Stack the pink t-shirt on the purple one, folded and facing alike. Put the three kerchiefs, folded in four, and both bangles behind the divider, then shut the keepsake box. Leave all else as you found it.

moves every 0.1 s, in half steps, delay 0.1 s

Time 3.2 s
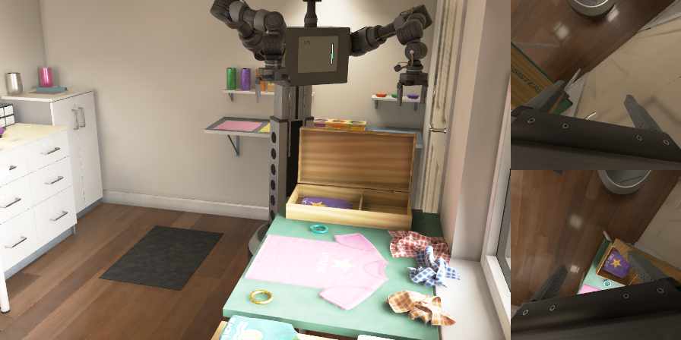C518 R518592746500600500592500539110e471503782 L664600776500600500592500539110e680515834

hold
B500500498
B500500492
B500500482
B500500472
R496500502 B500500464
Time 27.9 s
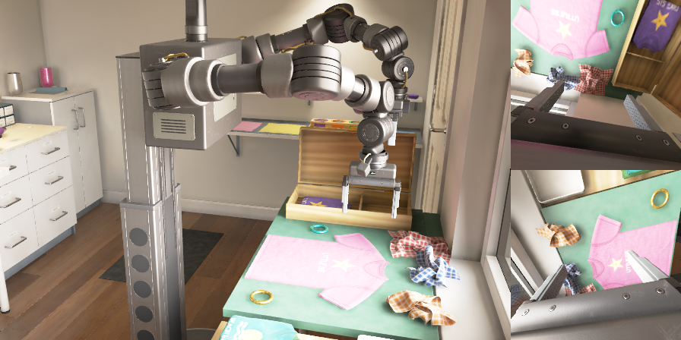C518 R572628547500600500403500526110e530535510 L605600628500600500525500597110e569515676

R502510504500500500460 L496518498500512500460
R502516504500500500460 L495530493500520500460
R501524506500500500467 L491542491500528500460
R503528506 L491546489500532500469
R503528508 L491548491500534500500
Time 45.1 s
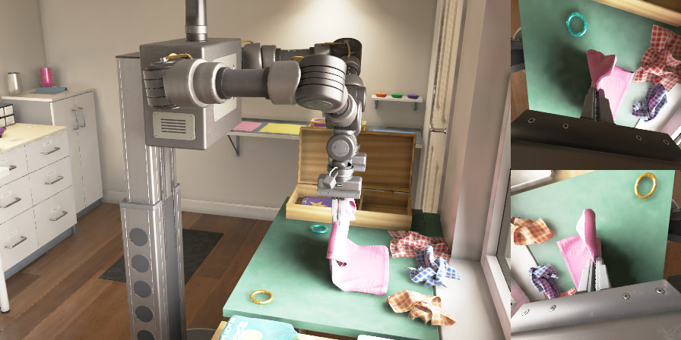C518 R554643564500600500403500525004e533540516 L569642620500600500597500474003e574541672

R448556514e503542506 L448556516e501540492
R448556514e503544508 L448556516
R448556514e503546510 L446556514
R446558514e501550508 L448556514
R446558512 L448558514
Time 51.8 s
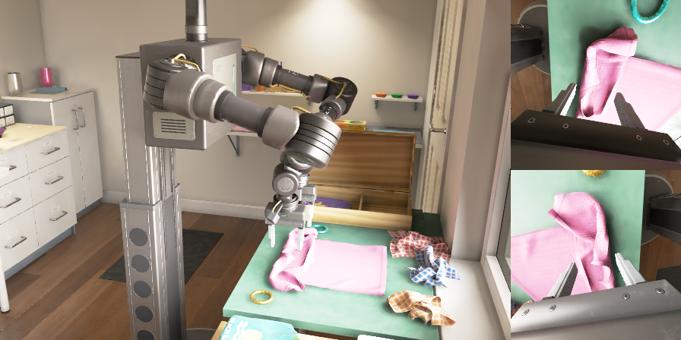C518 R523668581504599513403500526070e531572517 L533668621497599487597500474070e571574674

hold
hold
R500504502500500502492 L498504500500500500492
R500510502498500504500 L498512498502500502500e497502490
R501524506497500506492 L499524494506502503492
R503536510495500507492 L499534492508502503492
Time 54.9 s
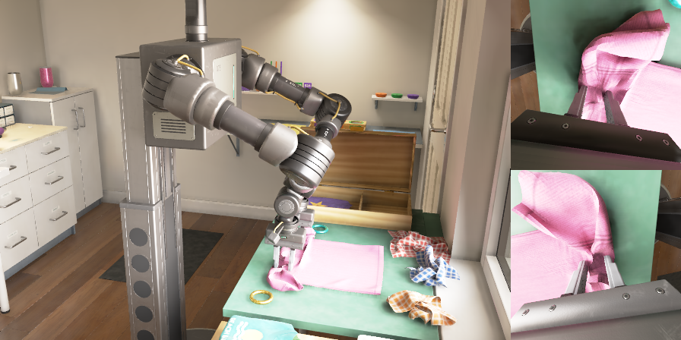C518 R521686585496600508404494526032e529586526 L530687619492600495596506474032e565587667

R492500501e503496506 L491502505
R492502503500500500497 L491502505500500500497
L494502503
R498502500500500502497 L496502502500500500497
hold
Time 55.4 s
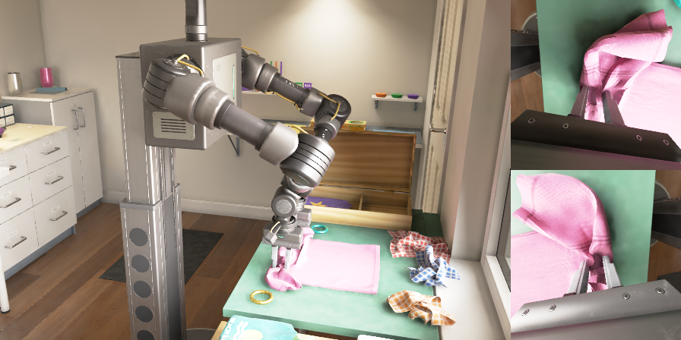C518 R519686586496600509404494526026e529586527 L528686619492600495596506474026e565587667

R500502500500500500497 L500502500500500500497
hold
R498502498500500500497 L500502500500500500497
hold
R500502498500500500497 L502502500500500500497
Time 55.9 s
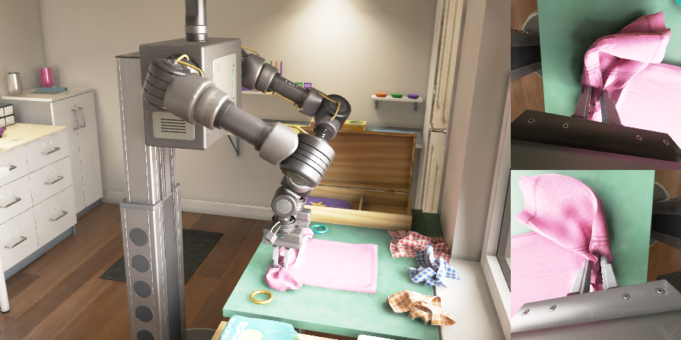C518 R519686585496600509404494526019e529586527 L528686619492600495596506473019e565587667

hold
R500502500498500500497 L502502500500500500497
hold
R500502500500500500497 L502502502500500498497
hold
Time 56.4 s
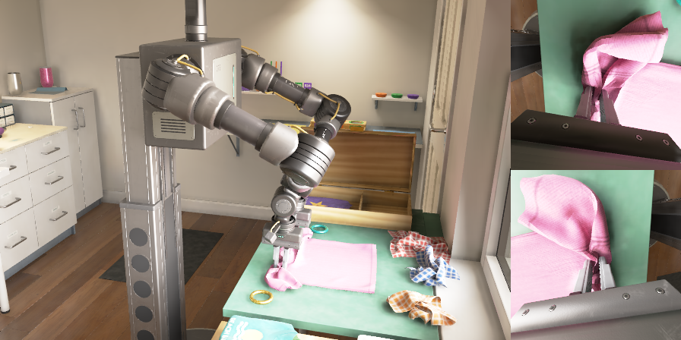C518 R519686585496600508404494526012e529586527 L528686619492600494596506473013e565587667

R500502498500500500497 L500502500500500500497
hold
R502502500500500500497 L502504502500498500497
hold
hold
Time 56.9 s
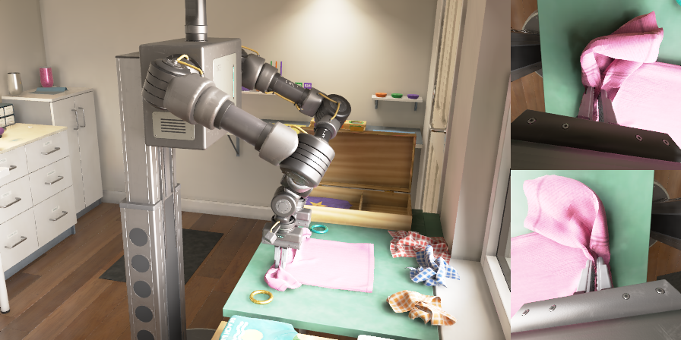C518 R519686586496600509404494526006e529586527 L528686619492600494596506474010e565587667

hold
hold
hold
R500502498500500500516 L502502500502500500512
hold
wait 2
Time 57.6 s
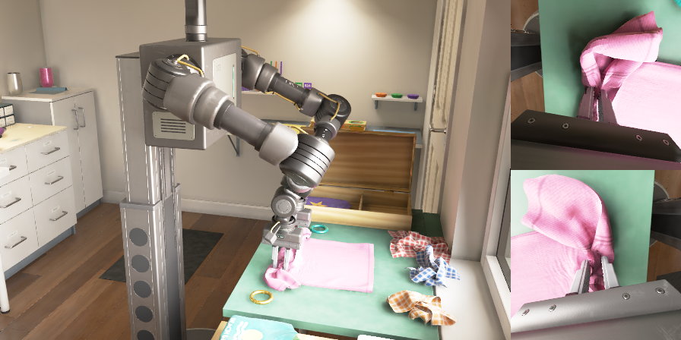C518 R519687585496600509404494526022e529586526 L528686619492600495596507474022e565587667

R500500500 L500502502
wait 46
R500500500
L500500500
hold
R500498500 L500498500e502494496
R500494500 L500496502e504492496
R500490500 L498492502
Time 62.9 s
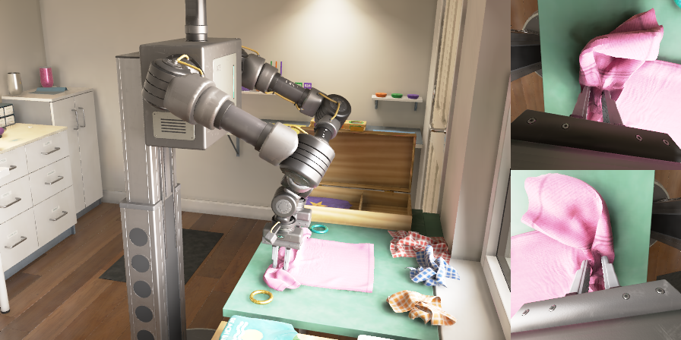C518 R519686585496600509404494526022e529586526 L528686619492600495596507474022e565587666

R498488500 L498488502
R498488502 L498486500
R498488502 L498486500
R500488502 L498488500
R500492500
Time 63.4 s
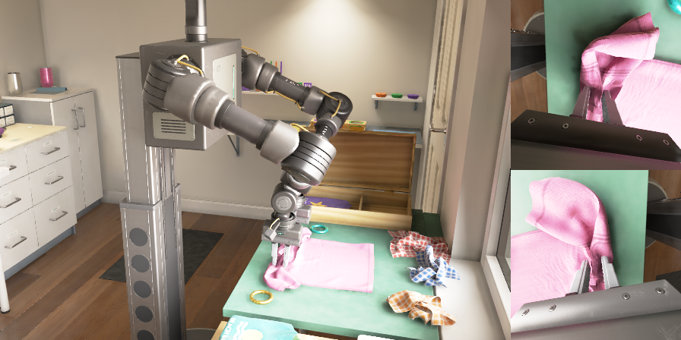C518 R519684585496600509404494526022e530584526 L528683619492600495596506474022e566585666

hold
hold
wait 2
R500500500500500500495 L500500500500500500495
hold
R500500500500500500495
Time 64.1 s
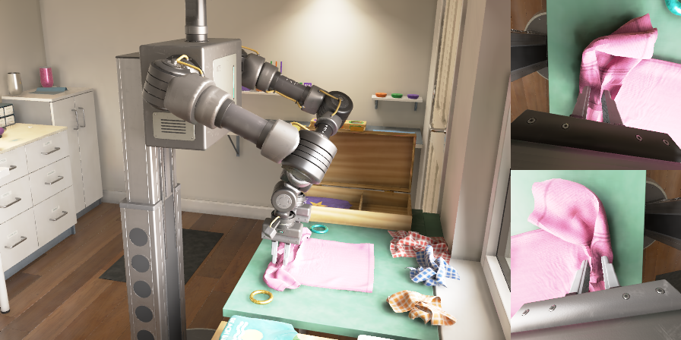C518 R519683585496600509404494526020e530584526 L528683619492600495596507474022e566584666

R500500500500500500495 L500500500500500500495
R500500500500500500495
R500500500500500500497 L500500500500500500496
R500500500500500500497
L500500500498500500497
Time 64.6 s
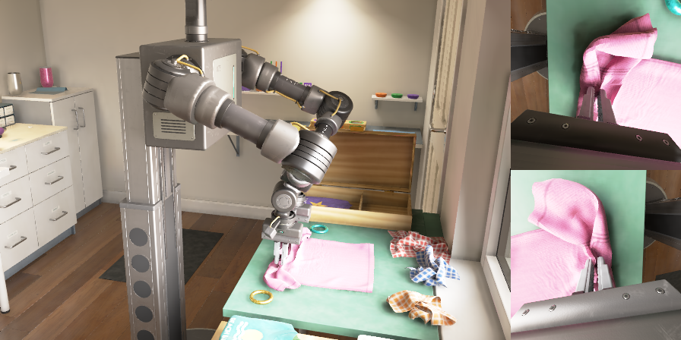C518 R519683585496600509404494526009e530584526 L528683619492600495596507474008e566584666

R500500500500500500497
L500500502500500500497
hold
hold
L500500498500500498505
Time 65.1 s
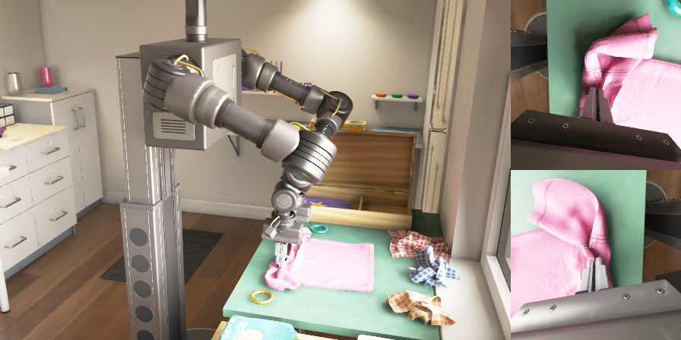C518 R519683585496600509404494526002e530584526 L528683619492600495596506474003e566584666

R500498500500500500505
R498498502 L498498500
R496496502 L498496502
R494490503 L494488501
R492482503498500500500 L490482503
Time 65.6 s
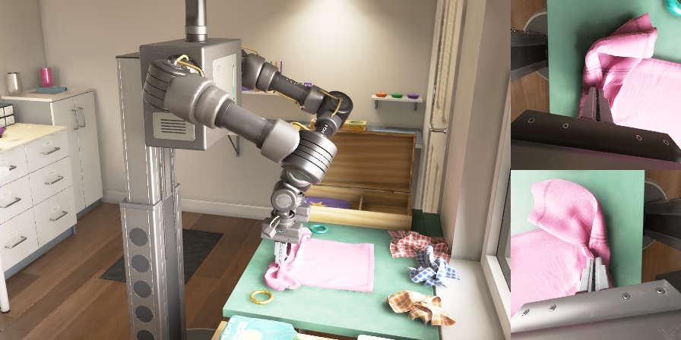C518 R518682586496600509404494526003e530583526 L527682619493600495596506474003e566584666

R488478503 L486478502
R483480504 L485480504
R481486506498500496500 L481486504498500496500
R479492506499498494500 L477492505499500494500
R475500505497500492500 L475500507499500492500
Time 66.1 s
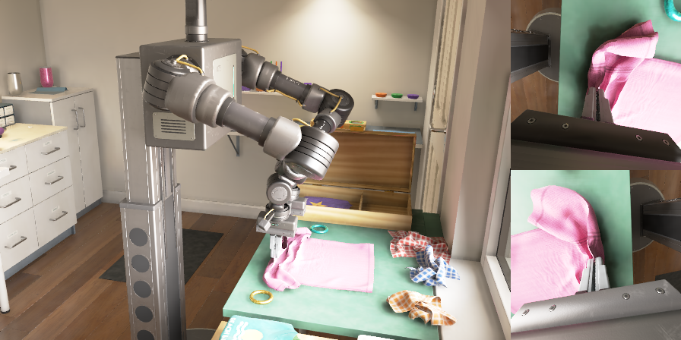C518 R514678587498600507403496525003e532582529 L523678620495600494597503474003e566583664

R473504507497500492500 L473504507499500490500
R473506507497500492500 L473506507497500490500
R475506507497500492500 L475506507497500492500
R475510507499500492500 L477510507499500494500
R477514507 L477516507498500496500
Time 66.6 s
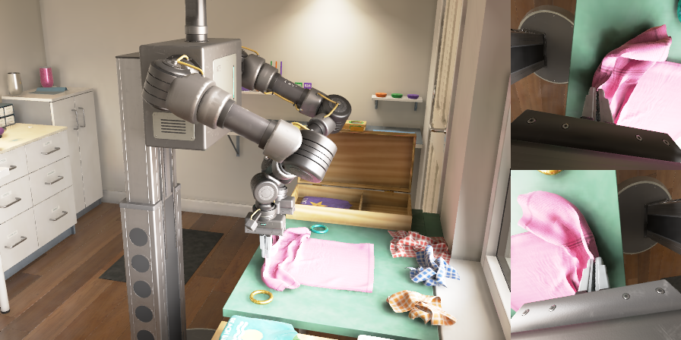C518 R508679588506600505403504525003e532586535 L517679622502600492597496474003e563587659

R479518506 L479518504
R479520504498500500500 L479520504e487518492
R481520504 L481520506
R481518506e497514512 L483518506
R487512505 L487512505
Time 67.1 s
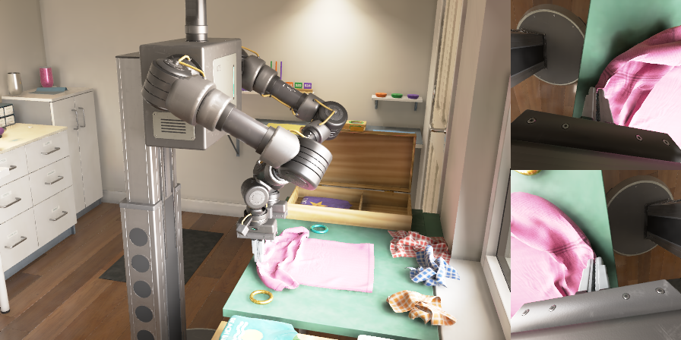C518 R503684590506600505403505525003e529592538 L512684624503600492596495474003e560592658

R492506503 L492506501
L498504500
L500502500
hold
hold
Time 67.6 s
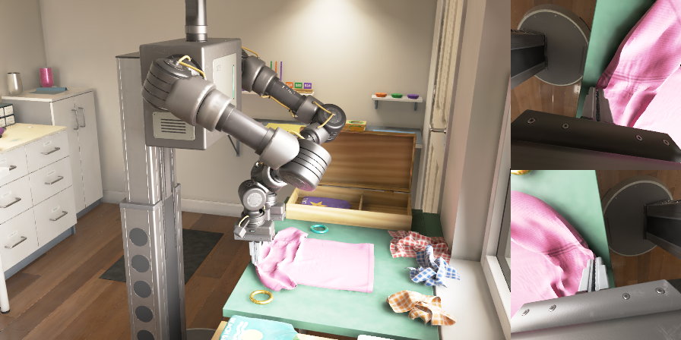C518 R501685590506600505403505525003e529592539 L511685624503600492596495474003e560593658

hold
R500502500500500500517 L500500500500500500517
L498500500
R500500500
hold
hold
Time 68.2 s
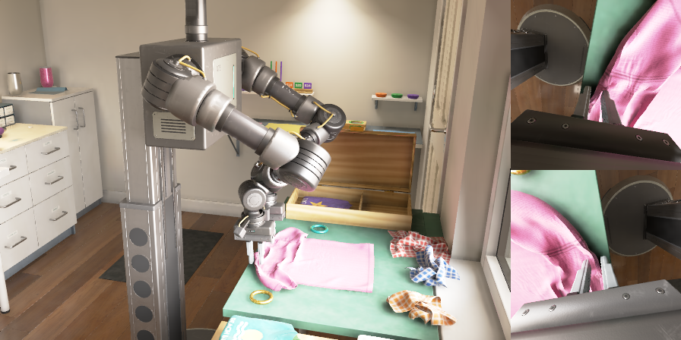C518 R502685590506600505403505525020e529592539 L511685624503600492596495474020e560593657

R496500502 L498498502
R494498501 L494498501
R492496501502502500500 L492496503
R494494501 L492494503
R496486502 L494484501
R498474502500500498500 L496474500
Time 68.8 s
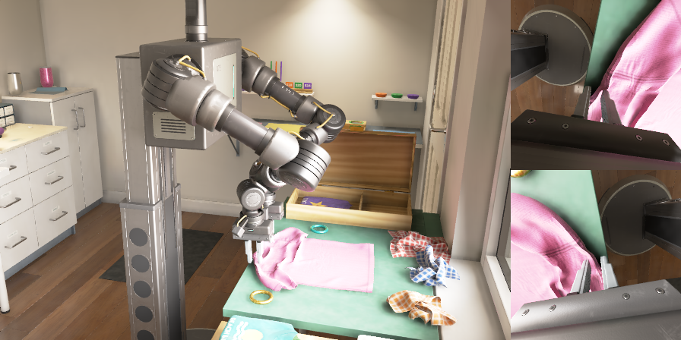C518 R500684590506600505404505526020e529592539 L509684624503600492596495474020e559593656

R502460500 L502460500
R504452498 L506452501502500500500
R515444490 L518444502
R527442477498500502500 L534442504502500500500
R542440465498500504500 L553440508504500500500
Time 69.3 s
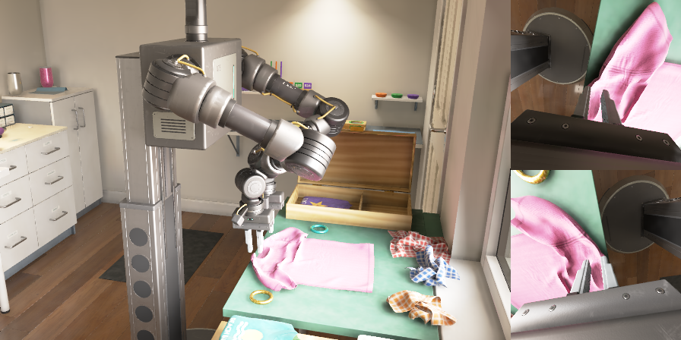C518 R501674590507600506404506526020e533585541 L510674624503600492596495474020e562586652

R551438458497500506500 L565438510506500503500
R558436452497500506500e508412434 L573436511506500503500e539412547
R558438450496500504500 L575436511506500503500
R558436450496500504500 L575436513
R556438452498500504500 L573438513504500502500
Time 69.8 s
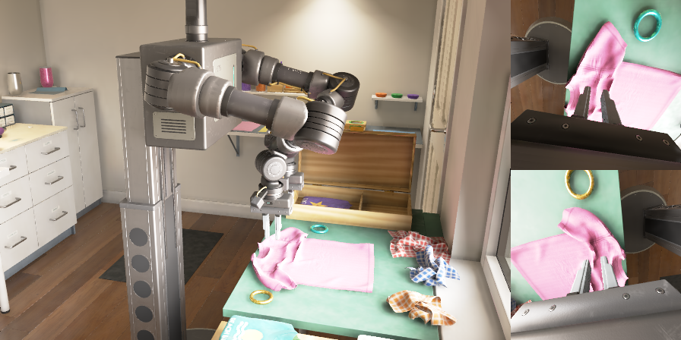C518 R514658579504600503404503526020e536565527 L527658627502600496597497474020e571566662

R554440454498500504500 L571440512506500503500
R549446457498500504500 L565444510
R538460468498500504500 L547460508504500500500
R522476480 L528476505
R509490493 L510490501
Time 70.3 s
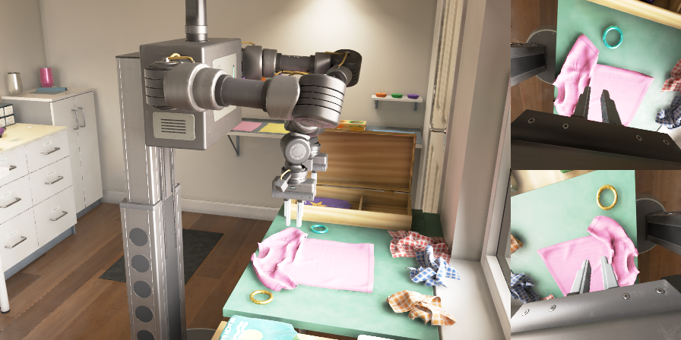C518 R527644568500600501403500526020e532549513 L543644630500600500597500474020e575550675

L504496500
hold
hold
hold
B500500503
B502500515
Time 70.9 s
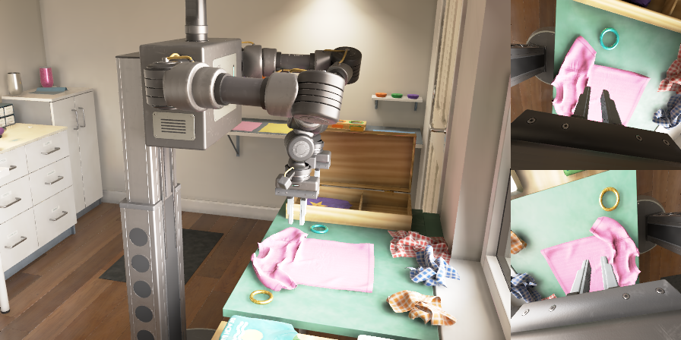C518 R528643567500600501403500526020e532548513 L545643630500600500597500474020e575549676

B505500533
R502500502 B507500551
L503502506 B508500562
B509501564
B508500557
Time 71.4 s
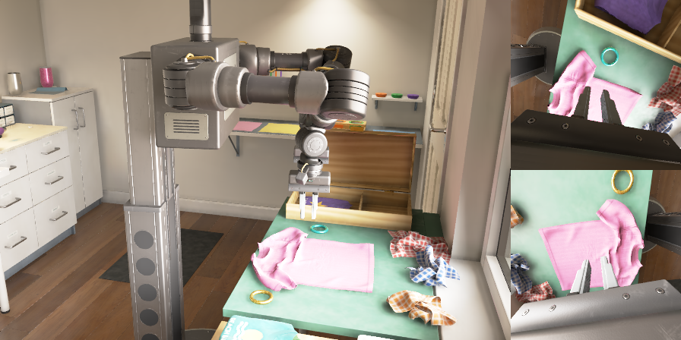C518 R540643582500600501400500509020e553548529 L545643647500600500600500491020e567549697

B506500543
B503500525
hold
R498500496 L498500496
hold
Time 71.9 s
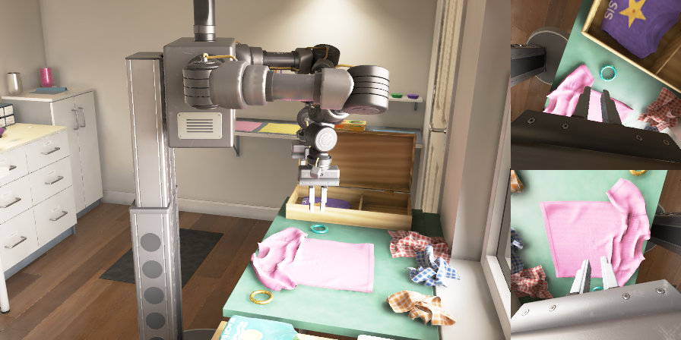C518 R545643590500600500400500500020e563548538 L544643655500600500600500500020e561549707

L500500498
hold
hold
hold
hold
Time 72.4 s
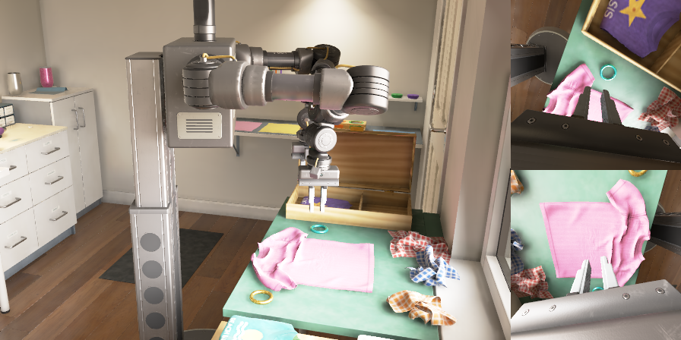C518 R544643589500600501400500501020e562548537 L544643654500600500600500500020e562549706

R500500500500498500540 L498500498500502500540
R502502500500496500540 L496502496500504500540e503490488
R506504501500492500540 L493504489500512500540e505480476
R510508501500486500540 L492506483500520500540e505486470
R512510499500480500540 L487510476500528500540e506502466
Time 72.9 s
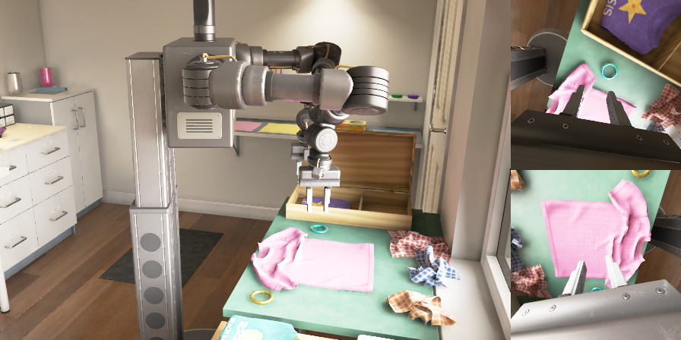C518 R546644589500600500400500495051e562548537 L543643652500600500600500492055e562546702

R514512502500476500540 L483512474500532500540
R516512502500476500540 L481514472500534500540
R516512504500476500530 L483514472500536500500
R516512502500474500500 L483514470500536500500
R514512502500474498500 L483512470500534500500
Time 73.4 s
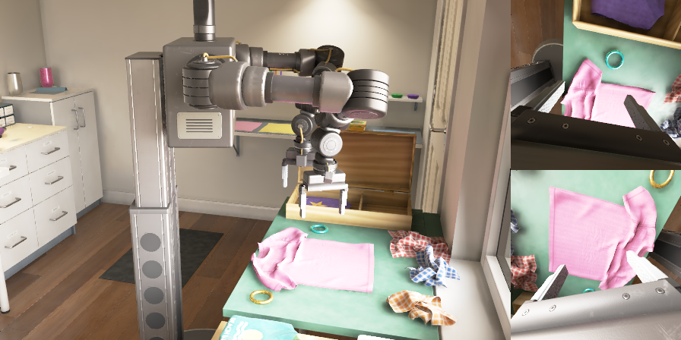C518 R549647590499600500403500476110e562550537 L540647646500600500594500465110e563549695

R514514502500476498500 L481512470500534500500
R516514502500476500500 L481512472500534500500
R516512502500474500500 L481514472500534500500
R516512502500474500500 L483514472500534500500
R516512502500476500500 L483514470500536500500
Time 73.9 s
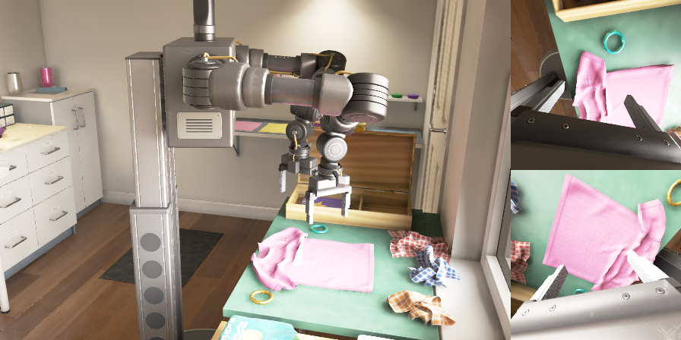C518 R553650590500600500411500455110e562552537 L535650638500600500579500439110e563553685

R516512502500476500500 L483512470500536500500e498506462
R516512502500476500500 L483512472500534500500e496506461
R516512502500474500500 L483512472500534500500e495508461
R514512502500474500500 L483512472500534500500e494510463
R514514502500476500500 L483514472500534500500
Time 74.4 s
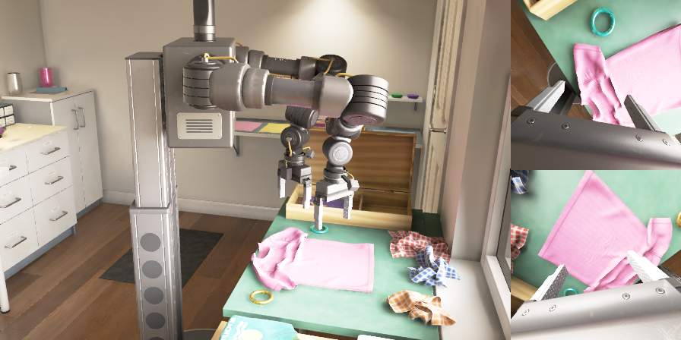C518 R557653591499600500423500436110e562553538 L531653631500600500557500418110e563555675

R514514502500476500500 L483514470500534500500
R516512502500476498500 L481512470500534500500e492522469
R516512502500474498500 L481512472500534500500
R516512502500474500500 L483512472498534500500
R516512502500476500500 L483514472498536500500
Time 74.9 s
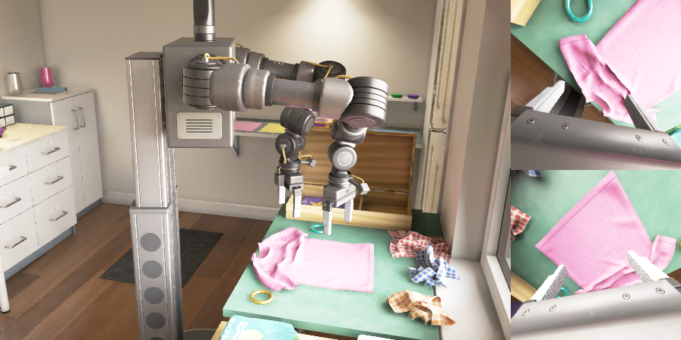C518 R561657591500600500439500421110e563555540 L527657623500600501529500404110e560560666

R516512502500476500500e501500506 L483514470500534500500
R516512502500476500500e503496512 L481514470500534500500
R516512502500474500500 L481512470500534500500
R516512502500474498500 L483512472500536500500
R516514502500476498500 L483512472500534500500
